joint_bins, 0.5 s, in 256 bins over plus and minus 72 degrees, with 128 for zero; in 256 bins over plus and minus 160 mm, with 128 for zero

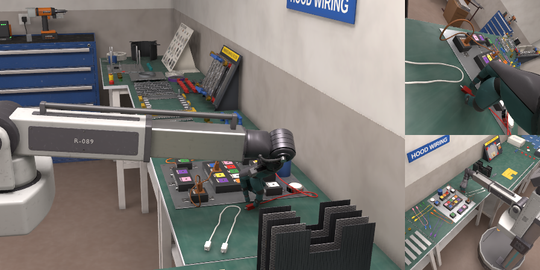R joints 3 85 212 34 -99 -120, 691 64 28, 8 3 -100, -44 90 0, 6, tips 15 30 122, 16 66 123, 7 36 86, -9 31 78, -19 32 70. Torso joints 593. Base. Camera 361 -1213 678, 14 94 -33, 99 -15 0

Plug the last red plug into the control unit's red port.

127 126 128 128 131 128 25 128 128 128 128 127 128 128 128 128 128 128 128 128 128 128 128 128 128 128
